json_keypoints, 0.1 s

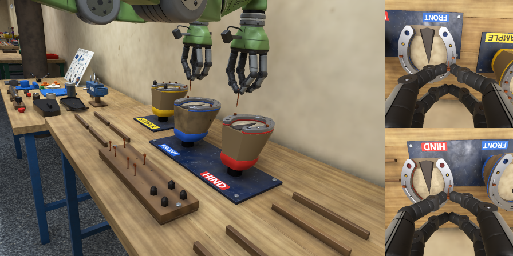R 588 -58 221, -1 0 -100, 0 100 0, 1, tips 19 -9 147, 18 8 147, -18 5 146, -18 -6 145. L 589 153 220, -1 0 -100, 0 100 0, 1, tips 18 7 146, 18 -10 146, -18 -5 146, -18 6 145. Base. Camera 58 -527 346, 58 74 -33, 80 -60 6
{"right": {"points": [589.2, -57.2, 340.7, 587.7, -68.3, 220.8, 587.7, -47.3, 220.7], "thumb": [18.5, -9.3, 146.5], "index": [18.4, 7.8, 146.8], "middle": [-18.4, 4.8, 145.6], "ring": [-18.4, -6.1, 145.4]}, "left": {"points": [590.3, 153.0, 339.9, 589.0, 163.0, 219.9, 589.0, 142.0, 220.0], "thumb": [18.3, 7.4, 146.3], "index": [18.4, -9.6, 146.3], "middle": [-18.4, -5.0, 145.7], "ring": [-18.4, 5.8, 145.4]}, "base": [0.0, 0.0, 0.000]}

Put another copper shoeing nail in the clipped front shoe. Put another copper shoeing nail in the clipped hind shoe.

{"right": {"points": [613.0, -62.2, 330.4, 612.8, -72.6, 210.4, 612.8, -52.6, 210.3], "thumb": [18.5, 2.4, 141.7], "index": [18.4, -9.6, 138.8], "middle": [-18.4, -9.2, 138.4], "ring": [-18.4, 7.6, 139.0]}, "left": {"points": [614.4, 156.8, 329.5, 614.6, 166.6, 209.5, 614.6, 146.6, 209.5], "thumb": [18.2, -4.2, 140.7], "index": [18.4, 7.0, 138.6], "middle": [-18.4, 8.6, 138.2], "ring": [-18.4, -8.0, 138.1]}, "base": [0.1, 0.0, 0.000]}
